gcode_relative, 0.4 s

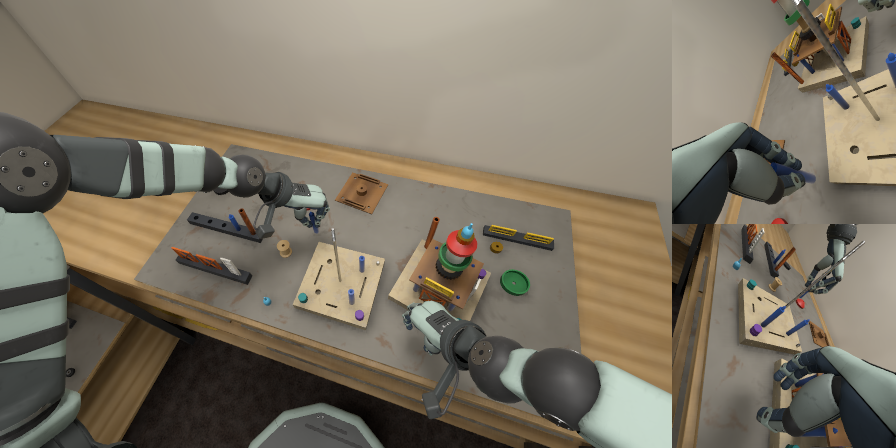R 390 -144 93, 0 0 -100, 71 71 0, 32, tips 13 17 105, 20 62 105, 5 62 105, -8 34 55. L 548 116 121, 0 0 -100, -64 77 0, 3, tips 13 -28 104, 20 -43 106, 5 -46 105, -8 -37 47. Base. Camera 219 -87 675, 50 23 -83, 32 -94 -7

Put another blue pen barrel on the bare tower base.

T1 G91 G1 X-0.1 Y-0.5 Z0.0 A0.0 B0.0 C0.0 S32.0
T2 G91 G1 X-32.1 Y-32.3 Z-14.1 A-0.4 B0.0 C-3.9 S0.0
